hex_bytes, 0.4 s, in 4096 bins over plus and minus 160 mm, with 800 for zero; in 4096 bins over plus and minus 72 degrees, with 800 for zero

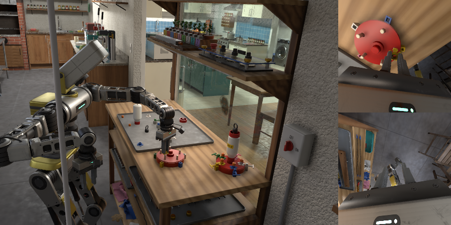R -290 695 1008, 0 100 0, -63 0 -78, 37. L 16 710 1354, 0 100 1, -61 0 -79, 17. Base. Camera 796, 2 35 94, 100 -5 0

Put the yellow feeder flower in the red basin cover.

800800800800800800AA580D7FE87A800800800ED6800800800
